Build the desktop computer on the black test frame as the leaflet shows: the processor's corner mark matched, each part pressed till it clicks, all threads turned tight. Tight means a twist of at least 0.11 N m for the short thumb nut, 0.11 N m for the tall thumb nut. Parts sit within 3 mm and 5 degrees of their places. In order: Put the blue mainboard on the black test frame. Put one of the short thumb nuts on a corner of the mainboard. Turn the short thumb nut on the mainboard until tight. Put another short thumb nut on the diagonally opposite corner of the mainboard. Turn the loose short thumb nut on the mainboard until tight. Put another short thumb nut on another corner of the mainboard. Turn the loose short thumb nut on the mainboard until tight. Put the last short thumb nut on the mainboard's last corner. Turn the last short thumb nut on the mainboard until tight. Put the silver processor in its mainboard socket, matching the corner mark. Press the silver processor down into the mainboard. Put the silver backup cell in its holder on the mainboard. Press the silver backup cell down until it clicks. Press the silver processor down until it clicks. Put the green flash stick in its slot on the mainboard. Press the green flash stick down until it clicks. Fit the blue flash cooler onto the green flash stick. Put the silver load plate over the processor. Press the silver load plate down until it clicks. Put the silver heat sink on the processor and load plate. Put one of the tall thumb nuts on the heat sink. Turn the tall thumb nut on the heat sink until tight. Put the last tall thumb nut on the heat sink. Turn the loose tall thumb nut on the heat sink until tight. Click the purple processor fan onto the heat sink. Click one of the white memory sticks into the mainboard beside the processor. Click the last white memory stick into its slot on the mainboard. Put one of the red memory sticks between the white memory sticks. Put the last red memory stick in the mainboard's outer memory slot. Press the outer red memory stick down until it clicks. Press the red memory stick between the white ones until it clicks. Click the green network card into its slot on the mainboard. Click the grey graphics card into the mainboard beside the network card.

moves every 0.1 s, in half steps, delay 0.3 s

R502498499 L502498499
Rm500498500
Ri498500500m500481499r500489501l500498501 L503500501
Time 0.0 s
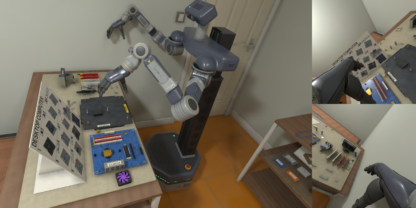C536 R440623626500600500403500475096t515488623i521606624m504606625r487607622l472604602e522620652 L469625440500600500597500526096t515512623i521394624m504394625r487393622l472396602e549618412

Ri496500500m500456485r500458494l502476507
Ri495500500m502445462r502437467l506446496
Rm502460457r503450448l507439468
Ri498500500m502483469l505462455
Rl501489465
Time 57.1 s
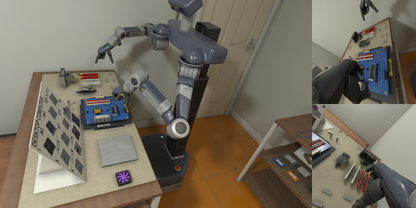C536 R428653575500600500406500466071t515488623i515605624m506544574r490540566l479539559e503605644 L476662466499600501587501451009t518471607i517436608m506456574r490460566l478461559e555651415

L529480378497446499500e548494502
L527480379497448499500e540490497
L526480384500450500500e530488496
L525482394500454500500e523488496
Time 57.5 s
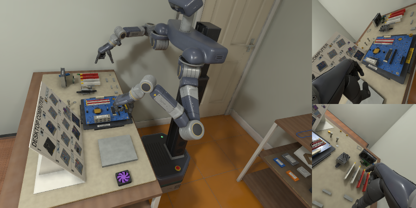C536 R428653575500600500406500466071t515488623i515605624m506544574r490540566l479539559e503605644 L481657439500600501600500491009t518471607i517436608m506456574r490460566l478461559e569651416

L521488422499466498500
L512492451497478499500
L505496478498490501500
hold
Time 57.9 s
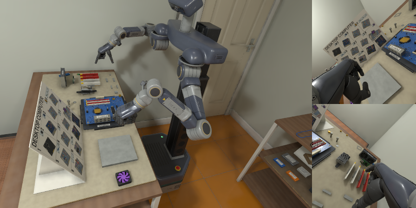C536 R428653575500600500406500466071t515488623i515605624m506544574r490540566l479539559e503605644 L486654414500600501596500527009t518471607i517436608m506456574r490460566l478461559e574648415

L501498502
hold
hold
hold
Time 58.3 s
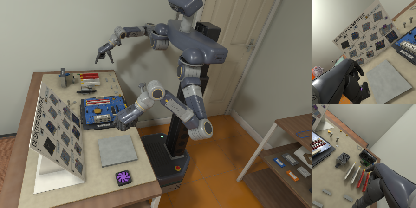C536 R428653575500600500406500466071t515488623i515605624m506544574r490540566l479539559e503605644 L487653410500600500594500534009t518471607i517436608m506456574r490460566l478461559e574648415

hold
hold
hold
L502500503
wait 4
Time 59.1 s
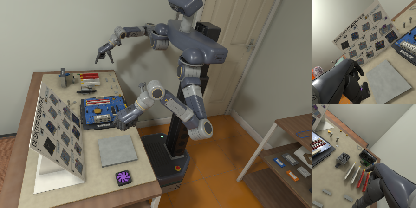C536 R428653575500600500406500466071t515488623i515605624m506544574r490540566l479539559e503605644 L487653410500600500594500533009t518471607i517436608m506456574r490460566l478461559e574648415

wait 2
B500500503
B501501510
B501503521
B501504533
B502505544
B503506553
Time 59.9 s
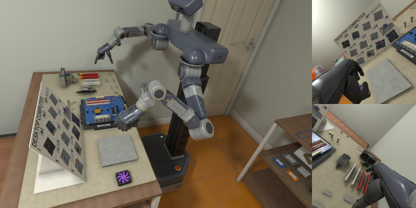C536 R426653570500600500407500463072t515488623i515605624m506544574r490540566l479539559e500605642 L491653408500600500593500536009t518471607i517436608m506456574r490460566l478461559e578648415

B503506560
B503507566
B503508572
B503509575
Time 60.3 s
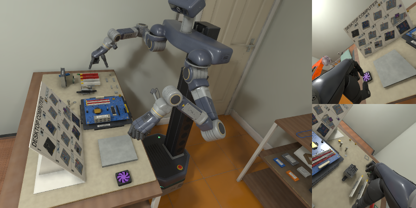C536 R421653546500600500414500449072t515488623i515605624m506544574r490540566l479539559e482605628 L510653395500600500586500550009t518471607i517436608m506456574r490460566l478461559e595648417

B503509577
B503508577
B503508575
B503508571
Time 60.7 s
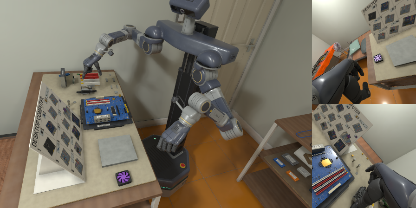C536 R421653510500600500428500431072t515488623i515605624m506544574r490540566l479539559e462605605 L542653384500600500573500569009t518471607i517436608m506456574r490460566l478461559e620648424

B503507565
B503506559
B502506551
B502505542
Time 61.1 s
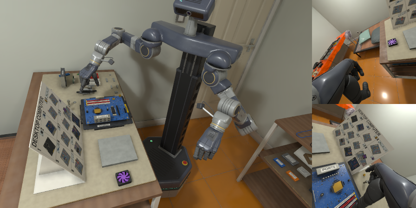C536 R429653477500600500445500417072t515488623i515605624m506544574r490540566l479539559e448605578 L575653380500600500556500583009t518471607i517436608m506456574r490460566l478461559e642648436

B502504531
B501502520
B500501509
hold
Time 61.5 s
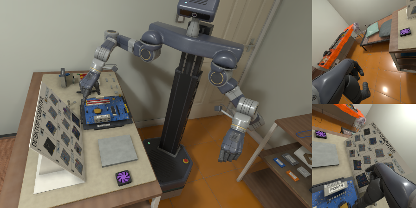C536 R437653458500600500456500410072t515488623i515605624m506544574r490540566l479539559e442605560 L594653381500600500544500590009t518471607i517436608m506456574r490460566l478461559e653648446

hold
hold
hold
hold
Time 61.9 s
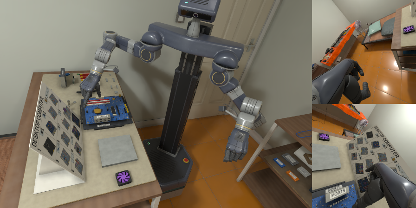C536 R438653456500600500458500409072t515488623i515605624m506544574r490540566l479539559e442605558 L596653382500600500543500590009t518471607i517436608m506456574r490460566l478461559e655648447

hold
hold
hold
hold
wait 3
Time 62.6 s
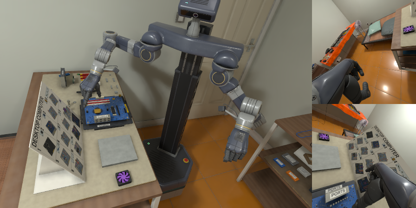C536 R438653456500600500458500409072t515488623i515605624m506544574r490540566l479539559e442605558 L596653382500600500543500590009t518471607i517436608m506456574r490460566l478461559e655648447

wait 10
R501486502
R501470502
R501450502
R501430502
R499416503e501452497
R495410503
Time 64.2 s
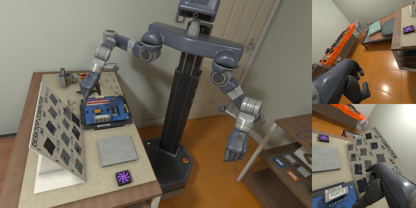C536 R438647456500600500458500409072t515488623i515605624m506544574r490540566l479539559e442602558 L596653382500600500543500590009t518471607i517436608m506456574r490460566l478461559e655648447

R480408502500502500500
R466412502500504500500
R440422506500506500500e500468488
R416436508500508500500e500474488
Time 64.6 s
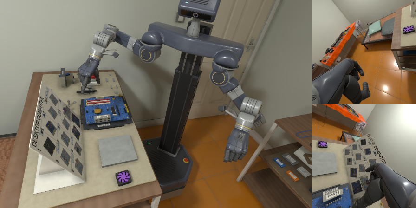C536 R436628456500600500457500410072t515488623i515605624m506544574r490540566l479539559e442592557 L597653382500600500543500590009t518471607i517436608m506456574r490460566l478461559e655648447

R397458511500510500500e494490483
R384478509500510500500e489502478
R378494510500512500500e486504473
R376500511501512502500e485504467
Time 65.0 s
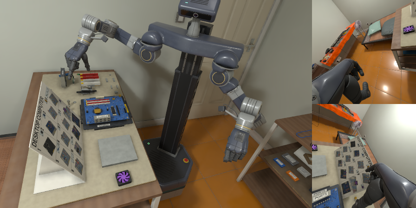C536 R418614457500600500452500412072t515488623i515605624m506544574r490540566l479539559e441588554 L597653382500600500543500590009t518471607i517436608m506456574r490460566l478461559e655648447

R380510509499512503500e484512465
R386518508499512503500e482516459
R396532509501512502500e484516458
R405546508499510503500e486522462
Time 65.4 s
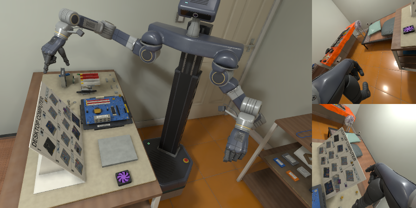C536 R391614460501600500445500417072t515488623i515605624m506544574r490540566l479539559e438589547 L596653382500600500543500590009t518471607i517436608m506456574r490460566l478461559e655648447

R421560508499508503500
R436570506501506502500
R452576506501506502500
R465580504
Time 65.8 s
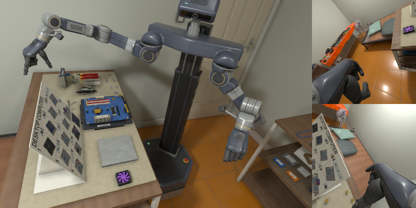C536 R370623461501600500439500421072t515488623i515605624m506544574r490540566l479539559e434594539 L596653382500600500543500590009t518471607i517436608m506456574r490460566l478461559e655648447

R479578503498502501500e495538496
R488576503498502501500
R496574500
R500574500
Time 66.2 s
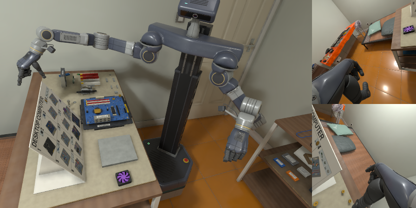C536 R362641462501600500437501423072t515488623i515605624m506544574r490540566l479539559e433603535 L596653382500600500543500590009t518471607i517436608m506456574r490460566l478461559e655648447

R501572502
R501572502e504532500
R501572502
R503572501
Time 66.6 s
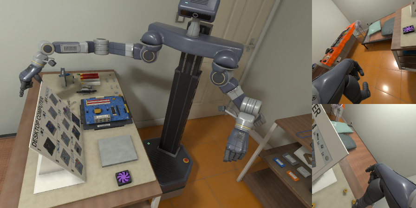C536 R361658462500600500436500423072t515488623i515605624m506544574r490540566l479539559e434612535 L596653382500600500543500590009t518471607i517436608m506456574r490460566l478461559e655648447

R503572501
R503570501
R501568502
R501562502
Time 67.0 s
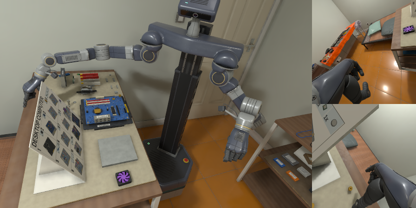C536 R361674462500600500436500423072t515488623i515605624m506544574r490540566l479539559e435620534 L596653382500600500543500590009t518471607i517436608m506456574r490460566l478461559e655648447

R501546502e505516490
R503528501
R503510501
hold
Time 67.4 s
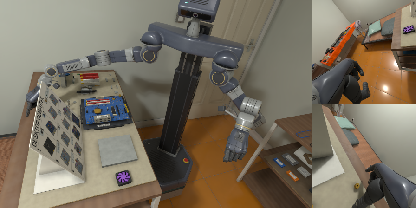C536 R361688462500600500436500423072t515488623i515605624m506544574r490540566l479539559e436626531 L596653382500600500543500590009t518471607i517436608m506456574r490460566l478461559e655648447

R501498502
hold
hold
hold
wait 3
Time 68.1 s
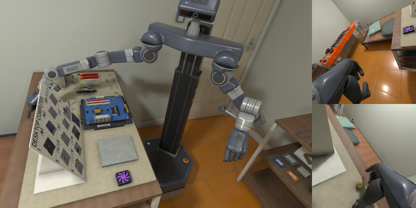C536 R361690462500600500436500423072t515488623i515605624m506544574r490540566l479539559e436627531 L596653382500600500543500590009t518471607i517436608m506456574r490460566l478461559e655648447

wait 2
Rt500503501i500492502
Rt500511501i500484500
Rt500511501i500484497
Rt500512500i500488492
Rt500509496i501488484
Rt500511489i501489486
Rt501512483i502490491
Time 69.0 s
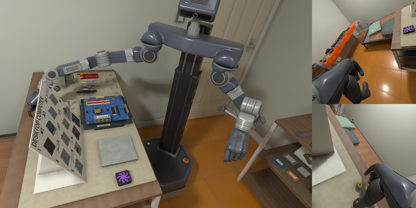C536 R361689462500600500436500423050t515500624i515586621m506544574r490540566l479539559e436627531 L596653382500600500543500590009t518471607i517436608m506456574r490460566l478461559e655648447

Rt501510486i502491498
Rt501511492i501495500
Rt501510497i500496500
Rt500506499i501493498m500500499
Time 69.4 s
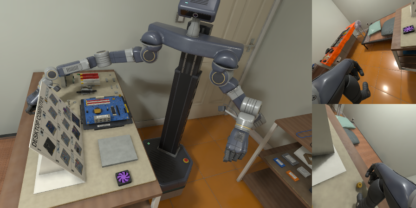C536 R361689462500600500436500423027t516515609i517572607m506544574r490540566l479539559e436627531 L596653382500600500543500590009t518471607i517436608m506456574r490460566l478461559e655648447

Rt500497500i500499500m501500500
Rt500499500m500500501
Rt500502499i500498499m500500501
Rt501515495i502487494m500500497r500500498l500500498
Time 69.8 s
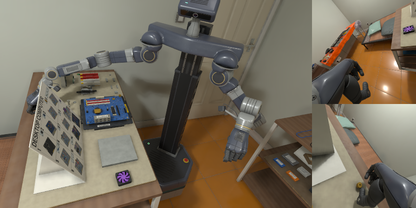C536 R361689462500600500436500423016t517523606i518566607m506543574r490540566l479539559e436627531 L596653382500600500543500590009t518471607i517436608m506456574r490460566l478461559e655648447

Rt500503500i500500501m500500499r500500501l500500501
Ri499505503m500500501r500500501l500500501
Rm500500502
hold
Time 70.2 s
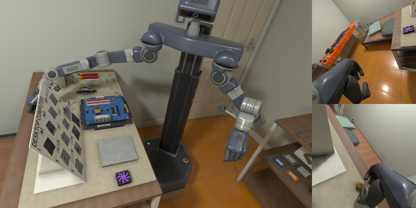C536 R361689462500600500436500423006t517531604i519560604m506543573r490540565l479539559e436627531 L596653382500600500543500590009t518471607i517436608m506456574r490460566l478461559e655648447

Ri500501500
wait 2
R504502502
R505508501
R505518501
